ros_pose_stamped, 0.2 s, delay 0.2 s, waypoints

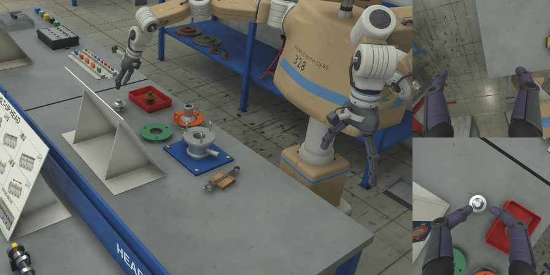R 496 -625 118, 23 -29 -93, -79 -62 0, 31, tips 0 -24 146, 0 24 147. L 372 426 382, 0 0 -100, 0 -100 0, 126, tips 0 75 146, 0 -74 147. Base. Camera 1099 991 961, -45 -72 -53, -87 50 6
right_pose: {position: {x: 0.4959, y: -0.6251, z: 0.1182}, orientation: {x: 0.883, y: -0.430, z: 0.170, w: 0.084}}
right_gripper: {position: 0.0314}
right_thumb: {thumb_x: 0.0000, thumb_y: -0.0241, thumb_z: 0.1456}
right_index: {index_x: 0.0000, index_y: 0.0239, index_z: 0.1466}
left_pose: {position: {x: 0.3721, y: 0.4263, z: 0.3823}, orientation: {x: -1.000, y: 0.000, z: 0.001, w: 0.000}}
left_gripper: {position: 0.1261}
left_thumb: {thumb_x: 0.0000, thumb_y: 0.0745, thumb_z: 0.1460}
left_index: {index_x: 0.0000, index_y: -0.0741, index_z: 0.1465}
base: {forward: 0.0000, left: 0.0000, turn_left: 0.000}

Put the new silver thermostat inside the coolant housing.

right_pose: {position: {x: 0.5112, y: -0.6251, z: 0.0928}, orientation: {x: 0.878, y: -0.428, z: 0.192, w: 0.094}}
right_gripper: {position: 0.0317}
right_thumb: {thumb_x: 0.0000, thumb_y: -0.0250, thumb_z: 0.1456}
right_index: {index_x: 0.0000, index_y: 0.0245, index_z: 0.1465}
left_pose: {position: {x: 0.3718, y: 0.4258, z: 0.3825}, orientation: {x: -1.000, y: 0.000, z: 0.001, w: 0.000}}
base: {forward: 0.0001, left: 0.0006, turn_left: 0.000}
